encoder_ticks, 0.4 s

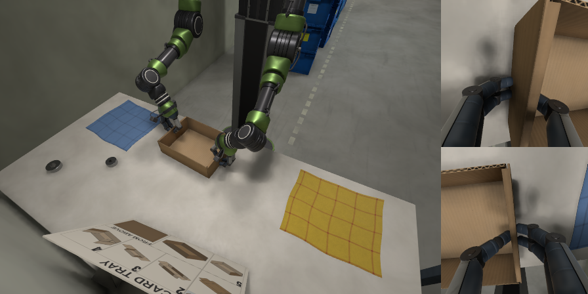R joints -10 13 68 40 -77 92, 530 -75 65, 0 0 -100, 1 -100 0, 4, tips 0 -11 143, 12 10 145, -12 10 145. L joints 10 17 51 53 -84 66, 528 178 23, 1 -23 -97, 0 -97 23, 4, tips 0 12 144, 12 -10 144, -12 -10 143. Torso joints 792. Base. Camera 947 469 693, -54 -37 -76, -55 83 -2
1939,2199,2822,2507,1166,3089,4,0,-11,143,12,10,145,-12,10,145,2160,2246,2625,2648,1093,2803,4,0,12,144,12,-10,144,-12,-10,143,792,0,0,2048

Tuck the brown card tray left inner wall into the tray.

1939,2201,2818,2507,1168,3088,0,0,6,135,12,-7,136,-12,-6,137,2097,2217,2695,2536,1151,2893,0,0,-7,135,12,2,139,-12,2,138,791,0,0,2048
